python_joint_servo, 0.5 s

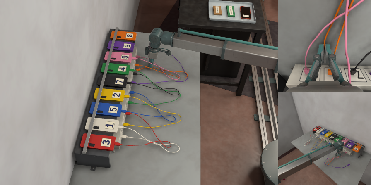R joints 15 87 250 250 2 -80 -20, 1004 -243 20, 12 1 -99, -9 100 0, 2. Torso joints 613. Base. Camera 903 1226 1434, 8 -66 -75, -99 -11 0
arm.servo_j([0.259, 1.511, 0.250, 0.250, 0.043, -1.398, -0.350])
arm.gripper.move(0.002)
torso.move(0.613)
base.move(0.000, 0.000, 0.000)

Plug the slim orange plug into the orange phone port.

arm.servo_j([0.330, 1.513, 0.256, 0.256, 0.070, -1.414, -0.600])
arm.gripper.move(0.000)
